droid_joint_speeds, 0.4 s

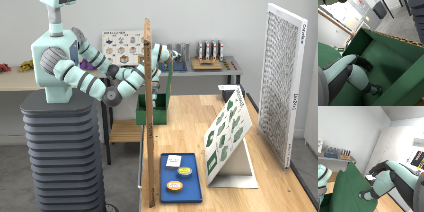R joints 53 24 -9 86 95 -85 28, 560 -55 1257, -1 58 -81, 74 55 38, 55, tips 12 6 104, 18 73 105, 3 73 105. L joints 37 18 -29 80 91 -92 -31, 463 49 965, 7 -2 -100, 3 100 -1, 51, tips 10 -7 104, 18 -71 105, 3 -70 105. Torso joints 402. Base. Camera 481 -1935 1821, 1 92 -39, 100 -1 -2

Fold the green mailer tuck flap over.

[-0.11, -0.14, 0.09, -0.23, 0.13, 0.04, -0.65, 0.32, 0.000, 0.000, 0.000, 0.000, 0.000, 0.000, 0.000, 0.000, 0.000, 0.00, 0.00, 0.00, 0.01, 0.00, 0.00, 0.00, 0.33, 0.008, -0.002, 0.002, 0.000, 0.000, 0.000, 0.000, 0.000, 0.000, 0.000, 0.000, 0.000, 0.000]
